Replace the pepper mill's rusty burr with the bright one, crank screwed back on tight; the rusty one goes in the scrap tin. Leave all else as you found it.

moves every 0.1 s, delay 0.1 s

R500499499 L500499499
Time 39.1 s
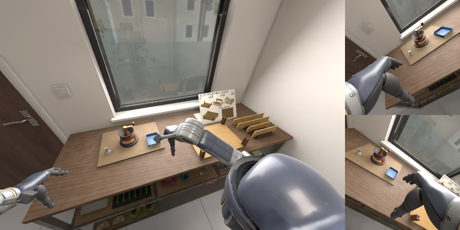C537 R496613344488599505466491594096t515488623i521606624m504606625r487607622l472604602e576610312 L385627298509599514526512404096t515512623i521394624m504394625r487393622l472396602e422632223 E468537

B503502497
B511509491
B522517482
B532525473
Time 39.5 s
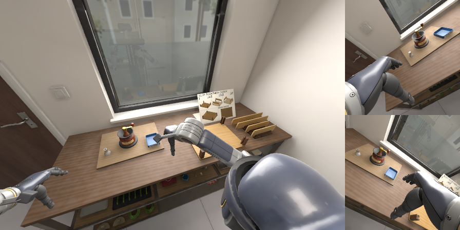C537 R495613344487599505466491594096t515488623i521606624m504606625r487607622l472604602e574610313 L384626299508599514526512404096t515512623i521394624m504394625r487393622l472396602e421632223 E468537

R494501501 B540531467
B546534463
B548535461
B547535462
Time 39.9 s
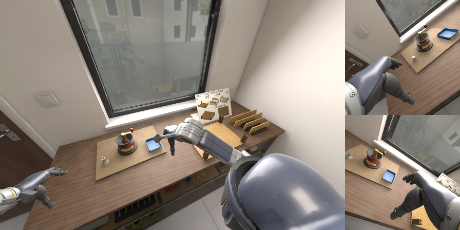C537 R496613344488599505466491594096t515488623i521606624m504606625r487607622l472604602e578610313 L385627299509599514526512404096t515512623i521394624m504394625r487393622l472396602e426632222 E468537

B543532465
B536527469
B528521476
B518514485
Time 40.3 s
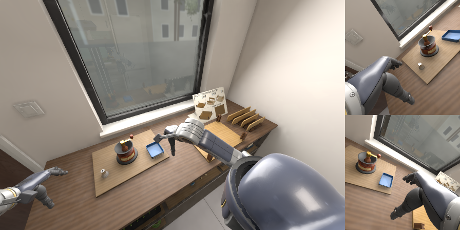C537 R497613343488599505466491594096t515488623i521606624m504606625r487607622l472604602e578610311 L386627298509599514526511404096t515512623i521394624m504394625r487393622l472396602e425632221 E468537

L504498498 B508506494
hold
hold
hold
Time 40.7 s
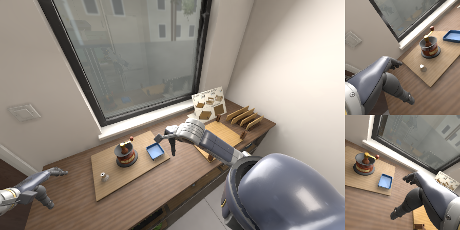C537 R497613343488599505466491594096t515488623i521606624m504606625r487607622l472604602e576610312 L386627298509599514526512404096t515512623i521394624m504394625r487393622l472396602e423632223 E468537

hold
hold
hold
hold
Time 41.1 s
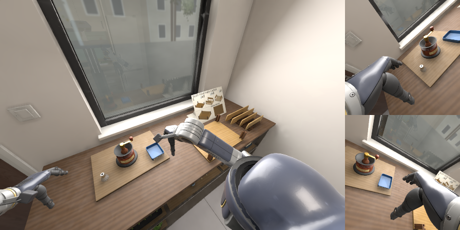C537 R496613344488599505466491594096t515488623i521606624m504606625r487607622l472604602e576610312 L385627298509599514526511404096t515512623i521394624m504394625r487393622l472396602e422632223 E468537

hold
hold
E501500
E516505
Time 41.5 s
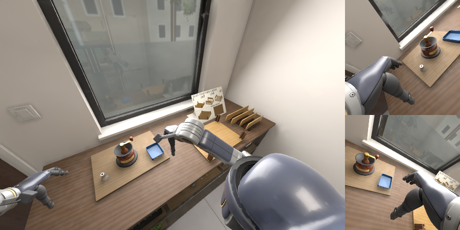C537 R496613344488599505466491594096t515488623i521606624m504606625r487607622l472604602e576610312 L385627298509599514526512404096t515512623i521394624m504394625r487393622l472396602e422632223 E468537

E545513
E577523
E597529
E599530
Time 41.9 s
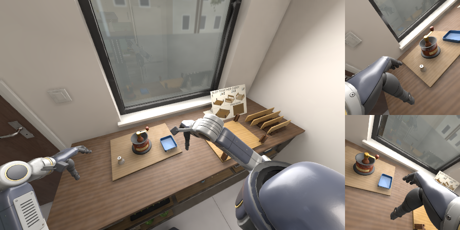C540 R521612343489599507487491599096t515488623i521606624m504606625r487607622l472604602e592608295 L403625322511599512505512401096t515512623i521394624m504394625r487393622l472396602e423630241 E481540

E580524
E548514
hold
hold
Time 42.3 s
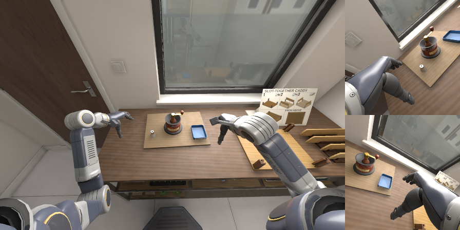C546 R556609332492599511519491598096t515488623i521606624m504606625r487607622l472604602e608606264 L437623349515599508474512404096t515512623i521394624m504394625r487393622l472396602e431628266 E499546

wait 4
Li500499500
Lt500505498i500494497m500497498r500499500
Lt499512494i500487493m500490494r500494497l500497498
Lt499518489i500481488m500486491r500490494l500493495
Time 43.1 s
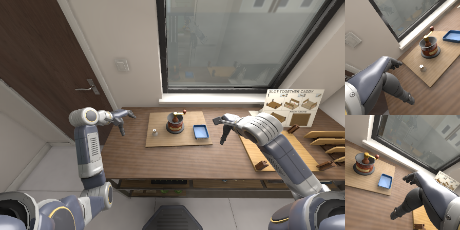C546 R557609331492599511520491598096t515488623i521606624m504606625r487607622l472604602e609606262 L439623350515599508472512405096t515513623i521394624m504393625r487393622l472396602e431628267 E500546

Lt502520485i500480486m500480485r500481487l498485488
Lt499513490i500486488m500485489r500486489l498484485
Lt500506493i500492492m500490492
Lt499502497r500493494
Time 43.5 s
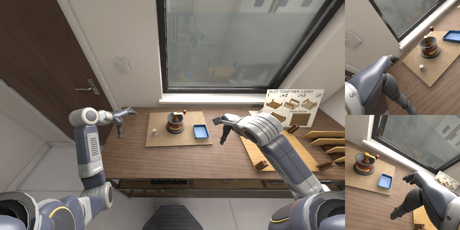C546 R557609331492599511520491598096t515488623i521606624m504606625r487607622l472604602e609606262 L439623350515599508472512405096t516534609i521373611m504373611r487376611l471383593e431628267 E500546

hold
Rt502501500i500501500 Ll499497496
Rt524515503i501509496m500505499r500501500
Rt552545494i502520490m500517497r499510496l499503498
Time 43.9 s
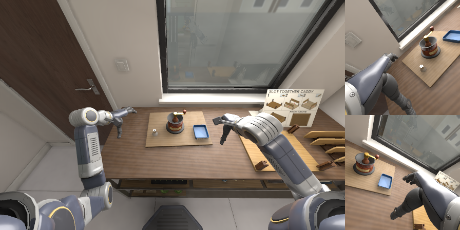C546 R557609331492599511520491598096t515488623i521606624m504606625r487607622l472604602e609606262 L439623350515599508472512405096t515536606i521370607m504370608r487370605l471380589e431628267 E500546

Rt558574475i505535475m500530490r498521491l496505496 Ll499497496
Rt531589456i505532474m500537481r496525486l491512490
Rt495575457i504519483m501529481r496526482l489518483
Rt480545473i502508491m501515488 Ll499497496
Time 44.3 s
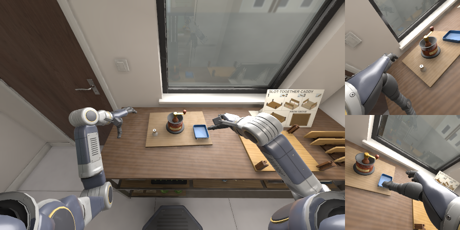C546 R557609331492599511520491598064t579556603i525635606m504636616r485626614l469608600e609606262 L439623350515599508472512405096t515536606i521370607m504370608r487369605l471379588e431628267 E500546

Rt484518490i500502497m500504496r499505496l496505494
Rt493501502i495487512m499487510r500494505l499502498
Rt494486510i490456526m499446521r501466518l501487509 Ll499497496
Rt486471512i491425524m501405498r505420506l507451513
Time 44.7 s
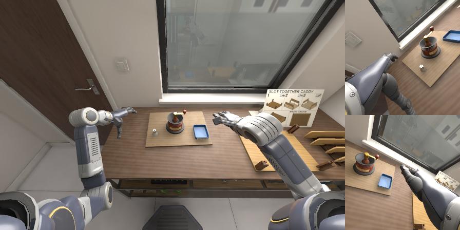C546 R557609331492599511520491598028t560600577i525637604m504648607r483639604l461618591e609606262 L439623350515599508472512405096t515536606i521370607m504370608r487369605l470379588e431628267 E500546

Rt475459505i496425512m502410466r506411471l514424490 Ll499497496
Rt468458494i500453500m502447450r505437448l514435463 Ll499497496
Rm501484466l513469460
Rt488485495r501496481l506495478
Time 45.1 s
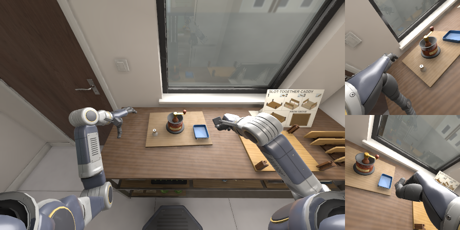C546 R557609331492599511520491598000t536561586i517557627m505546588r489544586l472544585e609606262 L439623350515599508472512405096t515536606i521370607m504370608r487369605l470378587e431628267 E500546

Rt494497496i500496499r501499494l501499493
R497499503500499500500t497498498i500497499l501500495 L501499501500499499500t500499501i500501501r500502502l500499499
R490499514501496499500t498498499 L505498505500496496500t500496504i500504503m500502501
R483500526503493499500i500499500l500501498 L509498511500493492500i500506504m500505504r500505504l501502502
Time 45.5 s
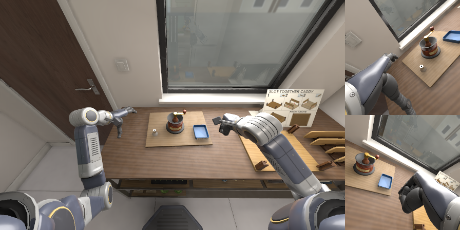C546 R557609332492599511520491598000t523546581i517549625m506543575r490540566l478538562e608606263 L439623351515599508473512404096t515536606i521370607m504370608r487370605l470377586e431628267 E500546

R476500535504490499500t499500500 L512498516500491489500t500496504
R473499541504488498500e493488531 L514497518499489488500t500497503i500504504m500504504r500506505l501504505
R472498543505488498500e492486532 L515497518499489487500i500503503m500504504l501503503
R472498542505488498500e488488530 L515497517500488487500t501497502i500503503m500504504r500505504l501503503
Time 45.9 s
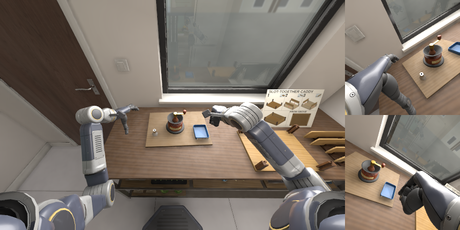C546 R547609347493599514505487599000t521544580i517548625m506543575r490540566l478539560e606602275 L445622357529595510488514402096t515532611i521376611m504374612r487375609l471380589e433628269 E500546

R471498542505488498500e486489529 L515496517500488487500t500497502i500505504m500505504r500505503l501503503
R471498542505488499500e485488528 L515497517500489487500t500493505i500505504m500505504r500506504l500503503
R472499542505488499500e483488527 L515497518500489487500t500492506i500505504m500506504r500505504l500503503
R473499542505489499500e482488525 L516497518500488487500t500491506i500506504m500505504r500504503l500504504
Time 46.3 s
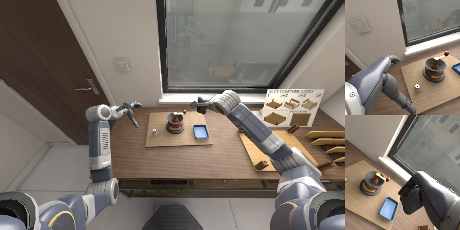C546 R534609366493598518486481597000t521544580i517548625m506543575r490540566l478539560e600596288 L452621366545588516508513401096t515527614i521381616m504380617r487381614l472384593e436628271 E500546

R475498538505490499500 L516497517500488488500t500493504i500506504m500506504r500505503l500504504
R479498532504491499500 L515497517500488488500t500494503i500507504m500505503r500506503l500505504
R485498523503493499500 L515497517500488487500t500495502i500507503m500506503r500505503l500505503
R490499515503495500500 L515497516500489487500t500494503i500507504m500506503r500505503l500504503
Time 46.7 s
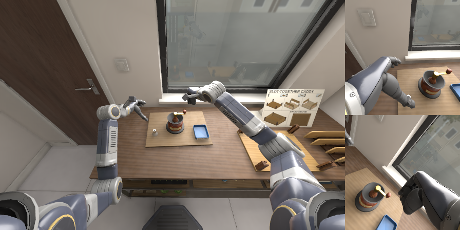C546 R523609383492597523471476593000t521544580i517548625m506543575r490540566l478539560e592591298 L460619375558578525528509405096t515518620i521388621m504387622r488387618l472389597e439627272 E500546

R496499507502498500500 L514497515500490489500m500505502r500504502l500505503
L512497512500492491500t500496502i500503502m500505502r500505502l500505503
L509498508500494493500t500492502i500503501m500502500l500504503
L506499505500495495500t501500500i500499500m500500501r500500501l500500501
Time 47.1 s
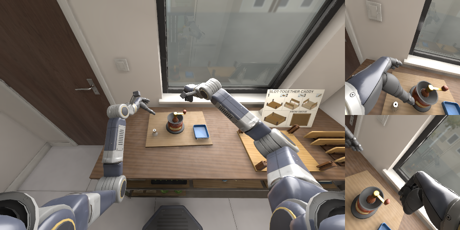C546 R521608388491597524467474591000t521544580i517548625m506543575r490540566l478539560e589590300 L466618382566567534543502410096t515512623i521394624m504393625r488393621l472395601e443627274 E500546

Lt501500500i500501500m500501500r500501500l500501501
hold
hold
L500499499
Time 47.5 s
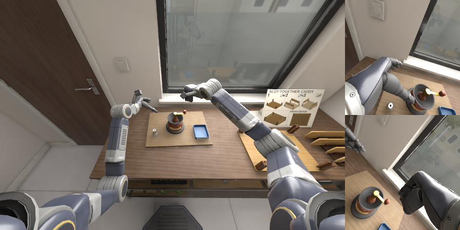C546 R521609388491597524467474591000t521544580i517548625m506543575r490540566l478539560e589590300 L468618384567564537547500412096t516511623i521396625m504395625r488395622l472397603e444627274 E500546

Lt499500500
hold
R499499498 L500499498
R499499497
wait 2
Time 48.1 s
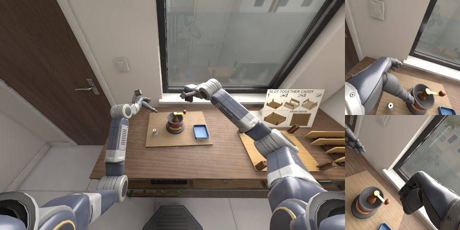C546 R521608387491597524467474591000t521544580i517548625m506543575r490540566l478539560e589590300 L468618384567564536547500412096t515511623i521396625m504395625r488395622l472397603e444627274 E500546

R500499499
R500502499 L500502499
R500509499e500507501 L500509499e499508502
R500517499e500516501 L500517499e499517502
R500523499e499522500 L499523499e500521501
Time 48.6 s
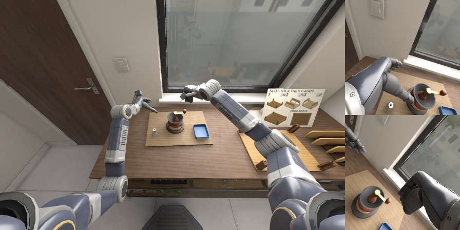C546 R521609387491597524467474591000t521544580i517548625m506543575r490540566l478539560e590589300 L468618384567564536547500412096t515511623i521396625m504395625r488395622l472397603e444626274 E500546

R499523499e499522500 L499523499e500520500
R500521499e499521500 L500521499e500520501
R500519498e499520501 L500519499e500520502
R500519498e499520501 L500519498e500520502
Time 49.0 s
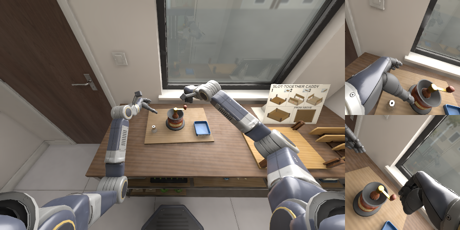C546 R521610387491597524467474591000t521544580i517548625m506543575r490540566l478539560e590589300 L468619384567564536547500412096t515511623i521396625m504395625r488395622l472397603e444626274 E500546

R500517499e499519501 L500517498e500519503
R500512499e499515502 L500511499e500516505
hold
hold
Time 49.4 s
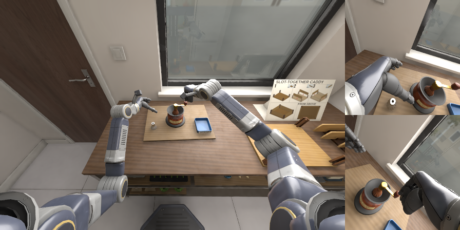C546 R521609387491597524467474591000t521544580i517548625m506543575r490540566l478539560e590589300 L468617384567564536547500412096t515511623i521396625m504395625r488395622l472397603e444626274 E500546

hold
hold
hold
R498510499 Lt500492501i500509501m500506500r500505500l500504502
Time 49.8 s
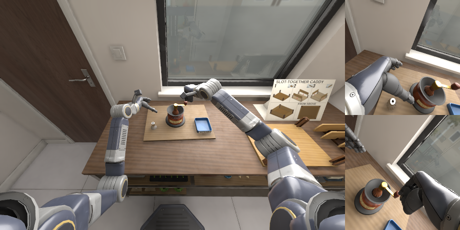C546 R521608387491597525467474591000t521544580i517548625m506543575r490540566l478539560e590590300 L468617384567564537547500412096t515511623i521396625m504395625r488395622l472397603e444627275 E500546

R496520498 Lt500486501i500515501m500513500r500511500l501509504
R497523497500499500500 Lm500513500r500511500
R499521498 Li500511500m500512500r500511500l500502501
R502513502 Li500511500m500512500r500511500l500503501
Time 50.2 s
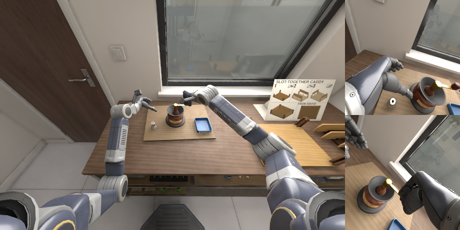C546 R520617387491597524466474590000t521544580i517548625m506543575r490540566l478539560e589594298 L468618384567564536547500412073t515497627i521411626m504408625r488406622l473405607e444627274 E500546

R503505506 Lt500498498i500511500m500512500r500511500l500510502
R503501508 Lt500492499i500504500m500506500r500511500l500512503
R503499510 Lt500490500i500503500m500505500r500505500l500510502
R502499512 Lt501500500m500501500r500504500l500507501
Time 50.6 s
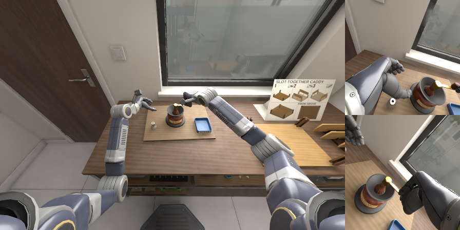C546 R521620390491597524466474590000t521544580i517548624m506543575r490540566l478539560e588595298 L468617384567564536547500412056t515491624i521421626m504419625r488419622l472415609e444627274 E500546

R501499514e494491509 Lt501491499i500508499m500505499l500504500
R499499517 Lt500498500i500501500m500502500
R496499520i500499500 Lt500495500
R489499524i500500501 Lt500489499i500503500m500503500
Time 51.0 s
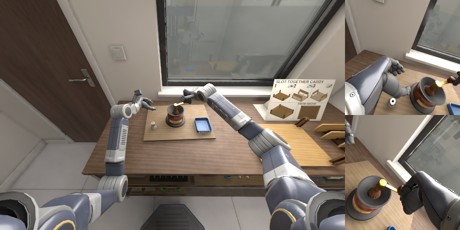C546 R521619398491597524466474590000t521544580i517547624m506543575r490540566l478539560e585592302 L468617384567564537547500412046t515485624i521425625m504423625r488422622l472420609e443627274 E500546

R481499526i500501500 Lt500499500i500499500m500500501
R469499524 Lm500499500
R458499518i499503501
R452499503i499504502e464488513
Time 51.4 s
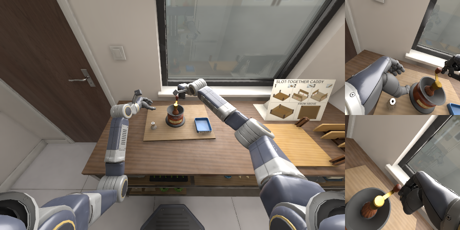C546 R510619409491597524466475591000t521544580i517547624m506543575r490540566l478539560e573586309 L468617384567564537547500412044t515483624i521424625m504423625r488422622l472420609e443627274 E500546

R452498487i499504502
R461498471i500502501
R472499458i500498499
R489499452i500498499
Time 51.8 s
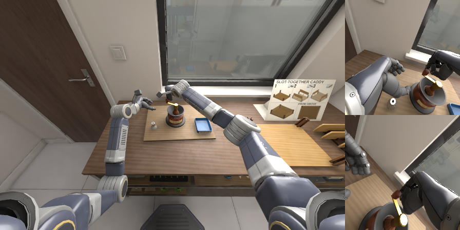C546 R491619401491597524466474590000t521544580i517552626m506543575r490540566l478539560e563584312 L468618384568564536547500412046t515484624i521423625m504422625r488422622l472420609e444627274 E500546

R505500451i501496499e526516488
R522500456i500501500e534515484
R535500464499500500500i500501500e538514480
R545500478e538511478
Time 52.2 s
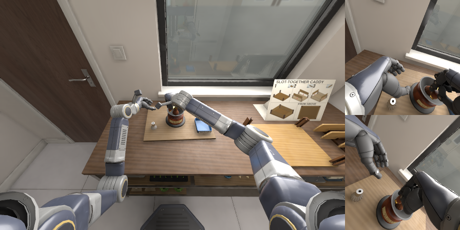C546 R495619381491596525466473590000t521544580i518547624m506543575r490540566l478539560e574592306 L468618384568564536547500412046t515484624i521423625m504422625r488422622l472420609e444627274 E500546

R550500493e535506479
R548500511e526499486 L500500499
R541500526e515493495
R529500539e501487507
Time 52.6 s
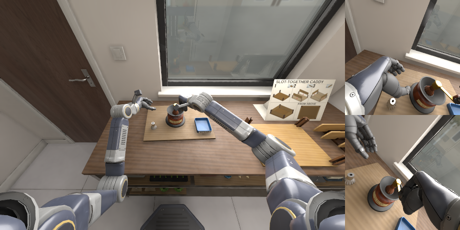C546 R515619382491597524466474590000t521544580i518546624m506543575r490540566l478539560e588595298 L468618384567564537547500412046t515484624i521423625m504422625r488422622l472420609e443627275 E500546

R514499546i499503501e487483518
R495499547e473481525
R480499544
R465498533i499504501
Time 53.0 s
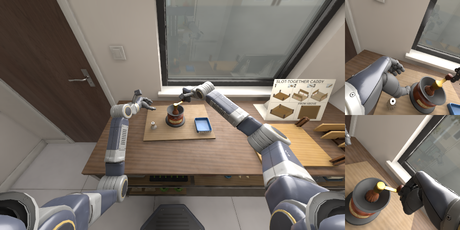C546 R519619402491597523466475591000t521544580i517546624m506543575r490540566l478539560e584588304 L468617384567564536547500412046t515484624i521423625m504422625r488422622l472420609e443627274 E500546

R455498520i499503501
R450498503
R451498486e473497506
R459499470e490502501
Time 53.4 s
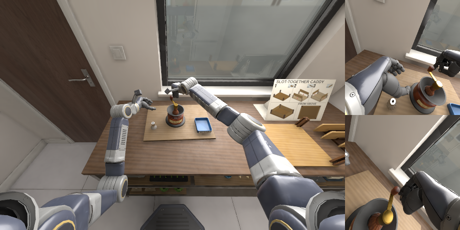C546 R500619408491597524466475591000t521544580i517549625m506543575r490540566l478539560e566582312 L468617384567564536547500412046t515484624i521423625m504422625r488422622l472420609e444627274 E500546

R470499459e504508496
R488500453e517513492
R503500451i500499500e525515489
R516500459e528514487
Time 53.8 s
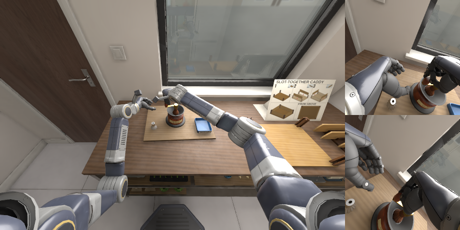C546 R490619390491597525466474590000t521544580i517550625m506543575r490540566l478539560e567586311 L468618384568564536547500412046t515484624i521423625m504422625r488422622l472420609e444627274 E500546

R522500469i500498499e527512486
R523500480e523508488
R519499489i500498499e517504491
R511499495i500498500e509500496
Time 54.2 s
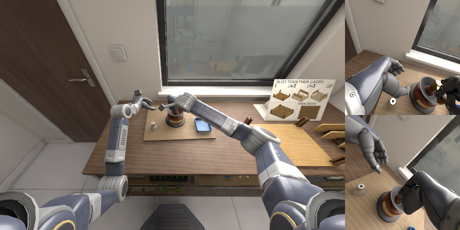C546 R498619379491596525466474590000t521544580i517549625m506543575r490540566l478539560e579591305 L468618384567564536547500412046t515484624i521423625m504422625r488422622l472420609e444627274 E500546

Ri500498499e502500499
hold
R500500499
Ri500499500
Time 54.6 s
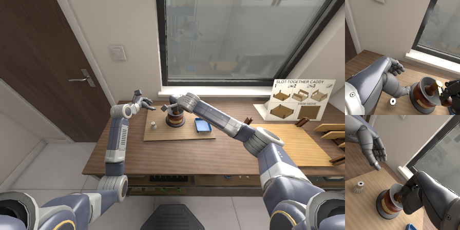C546 R500619378491597524466474591000t521544580i517547624m506543575r490540566l478539560e581592303 L468618384567564536547500412046t515484624i521423625m504422625r488422622l472420609e444627274 E500546

Ri500500501
R505499498
R514499497i500498499
R523500498i500500499
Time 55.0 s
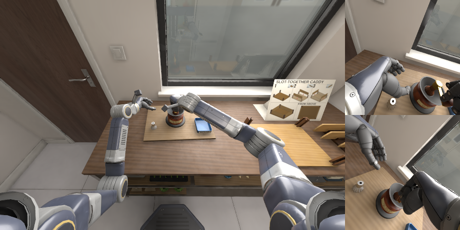C546 R502619378491597524466474591000t521544580i517547624m506543575r490540566l478539560e582592303 L468618384567564536547500412046t515484624i521423625m504422625r488422622l472420609e444627274 E500546

R530500501e519500489
R534499510e519496491
R536499523e513493496
R529499535e503490504
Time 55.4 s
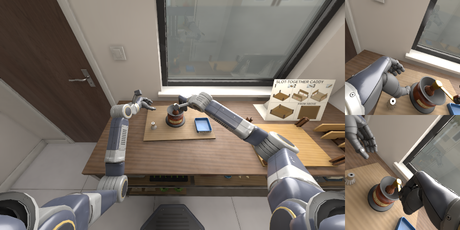C546 R515619382491597524466474591000t521544580i518545624m506543575r490540566l478539560e590592299 L468618384567564536547500412046t515484624i521423625m504422625r488422622l472420609e443627275 E500546

R517499544e489486514
R499499546e475484522
R483499544e462484526
R469498535i499503501e456485524
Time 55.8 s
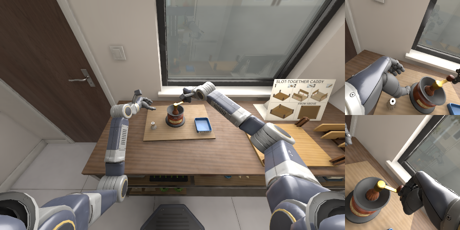C546 R519619401491597523466475591000t521544580i518545623m506543575r490540566l478539560e586586304 L468617384567564537547500412046t515484624i521423625m504422625r488422622l472420609e443627274 E500546

R457498523e453487520
R451498507i499503501e458491514
R451499491i499504501e469496508
R457499476e485501502
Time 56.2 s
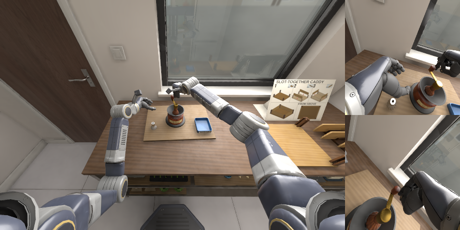C546 R501619409491597524466475591000t521544580i517546624m506543575r490540566l478539560e567581312 L468618384567564536547500412046t515484624i521423625m504422625r488422622l472420609e444627274 E500546

R467499463i499504501
R482499454i499505502
R498500450
R514500453e532513487
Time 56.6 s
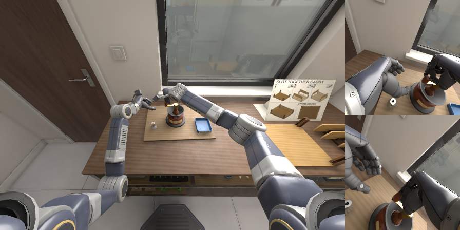C546 R490618392491597525466474590000t521544580i517550625m506543575r490540566l478539560e567583312 L468618384568564536547500412046t515484624i521423625m504422625r488422622l472420609e444627274 E500546

R529500460i500501500e538511483
R540500473i500501500e539510480
R548500487e537506479
R548500502i500498500e531501482
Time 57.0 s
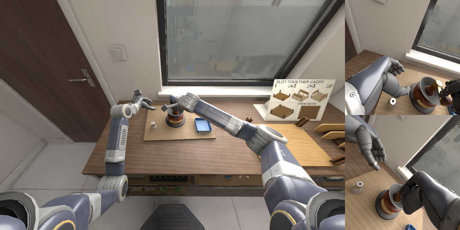C546 R503618378491596525466473590000t521544580i516553626m506543575r490540566l478539560e583589304 L468617384568564536547500412046t515484624i521423625m504422625r488422622l472420609e444627274 E500546

R542500515i500497499e521496489
R531500523
R520499525i500497499
R510499521i500497499
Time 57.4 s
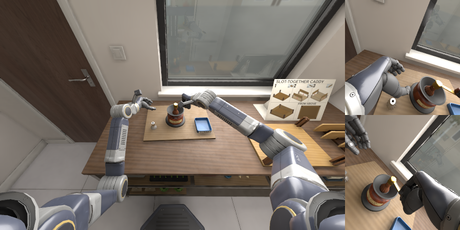C546 R519619386491597524466474591000t521544580i517550625m506543575r490540566l478539560e593588299 L468617384567564536547500412046t515484624i521423625m504422625r488422622l472420609e443627275 E500546

R504498515i500497499
R502498509i500497499
R501499503
Ri500500501
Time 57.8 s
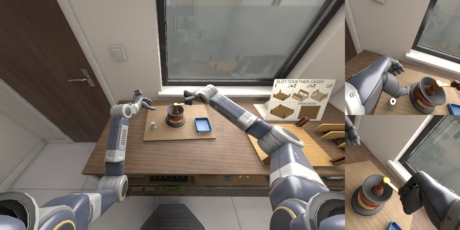C546 R521618392491597524466475591000t521544580i517547624m506543575r490540566l478539560e591586301 L468617384567564536547500412046t515484624i521423625m504422625r488422622l472420609e444627274 E500546

Ri500500501
Ri500501501
R499493498
R499480496
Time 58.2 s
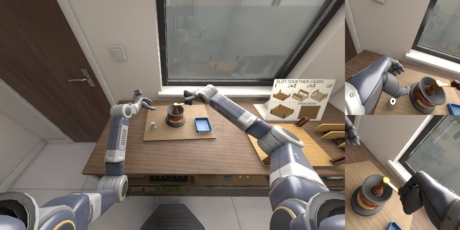C546 R521618392491597524466474591000t521544580i517547624m506543575r490540566l478539560e591586301 L468617384567564536547500412046t515484624i521423625m504422625r488422622l472420609e444627274 E500546

R501475495500503503500e504489502
R504482494499508506500
R507492493499512509500
R508498493499514511500
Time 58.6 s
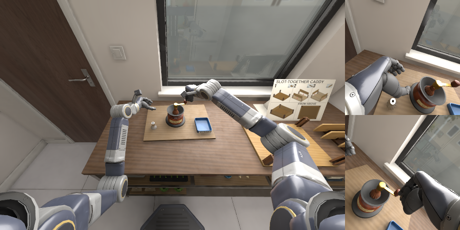C546 R522610390487596524475473593000t521544580i518547624m506543575r490540566l478539560e593583301 L468617384567564536547500412046t515484624i521423625m504422625r488422622l472420609e444627274 E500546

R508500492498514511500
R507500492499514510500
R507500493499515510500
R507500493498515511500
